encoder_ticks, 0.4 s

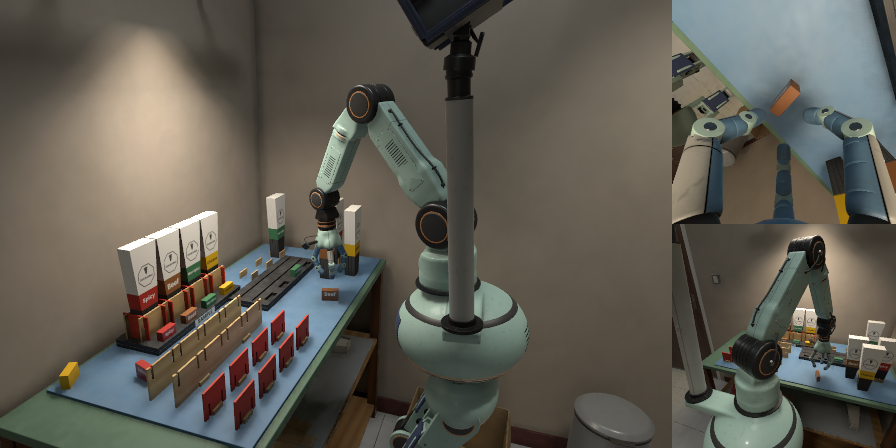R joints 25 30 118 0 31 41, 355 -182 109, -10 0 -100, 41 -91 -4, 50, tips 0 -33 147, 29 16 146, -29 16 146. Torso joints 303. Base. Camera -99 1122 693, 31 -91 -29, -95 -32 1
2329,2394,3396,2046,2398,2520,50,0,-33,147,29,16,146,-29,16,146,303,0,0,2048

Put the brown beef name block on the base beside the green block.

2348,2435,3435,2152,2267,2504,50,0,-32,147,29,16,146,-29,16,146,303,0,0,2048
